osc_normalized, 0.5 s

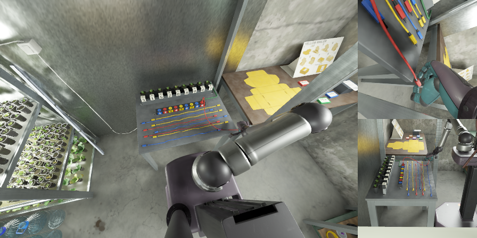R 329 -435 -13, -5 -44 -90, 99 -14 1, 12, tips 17 28 106, 17 66 108, 6 44 74, -10 40 66, -21 39 60. Base. Head -12 58. Camera 8 136 855, 52 -11 -85, -21 -98 0

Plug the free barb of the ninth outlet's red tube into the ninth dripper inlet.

[0.004, 0.000, -0.005, 0.000, 0.000, 0.000, 0.90, 0.009, 0.033, -0.001, -0.001, -0.040, 0.001, 0.000, 0.000, 0.000, 0.000, 0.000, 0.000, 0.000, 0.000, 0.000, 0.000, 0.000, 0.000, 0.000, 0.000]
